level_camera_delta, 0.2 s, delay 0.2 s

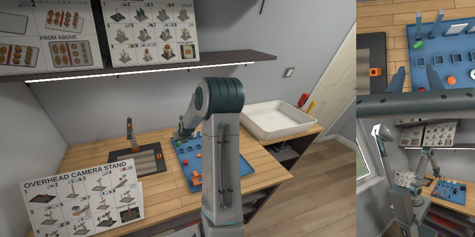R 17 622 620, -12 89 45, 96 -1 28, 42. Base. Camera 775, 0 59 81, 100 0 0

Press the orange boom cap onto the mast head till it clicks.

R599547491504500501500 B500500500
